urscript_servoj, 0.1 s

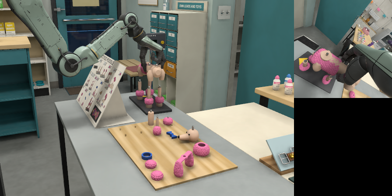R joints -18 22 103 -9 -89 11, 668 174 1000, 0 -1 -100, 100 6 0, 42, tips 20 25 149, 30 87 150, 8 86 149, -13 51 68. Torso joints 718. Camera 206 -1209 1327, 29 90 -32, 95 -30 0
servoj([-0.3099, 0.3812, 1.7898, -0.1548, -1.5449, 0.1982])
rq_move(161)
set_thumb([0.020, 0.025, 0.149])
set_index([0.030, 0.087, 0.150])
set_middle([0.008, 0.086, 0.149])
set_ring([-0.013, 0.051, 0.068])
set_torso([0.718])

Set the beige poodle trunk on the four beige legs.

servoj([-0.3850, 0.4116, 1.6874, -0.1937, -1.4770, 0.2756])
rq_move(194)
set_thumb([0.023, 0.058, 0.139])
set_index([0.029, 0.070, 0.146])
set_middle([0.007, 0.071, 0.144])
